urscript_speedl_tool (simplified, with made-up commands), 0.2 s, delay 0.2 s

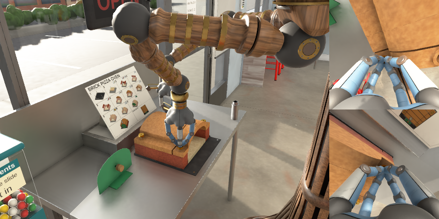R -2 655 1352, 0 100 0, 65 0 76, 3, tips 0 -12 177, 10 -1 177, 1 10 177, -9 0 177. L 47 650 1004, 0 100 0, 6 0 100, 6, tips 0 13 180, 12 1 179, 0 -13 179, -13 0 179. Base. Camera 787, -2 43 90, 100 4 0

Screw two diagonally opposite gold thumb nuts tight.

right: speedl(in_tool([-0.006, 0.002, -0.003, 0.00, 0.00, -1.80]), a=5)
right: rq_move(255)
right: set_thumb([0.000, 0.000, 0.000])
right: set_index([-0.005, -0.001, 0.000])
right: set_middle([0.000, 0.000, 0.000])
right: set_ring([0.000, 0.000, 0.000])
left: speedl(in_tool([0.001, 0.000, 0.000, -0.01, -0.02, -1.71]), a=5)
left: rq_move(249)
left: set_thumb([0.000, 0.000, 0.000])
left: set_index([0.000, 0.000, 0.000])
left: set_middle([0.000, 0.000, 0.000])
left: set_ring([0.000, 0.000, 0.000])
set_base([0.000, 0.000, 0.00])
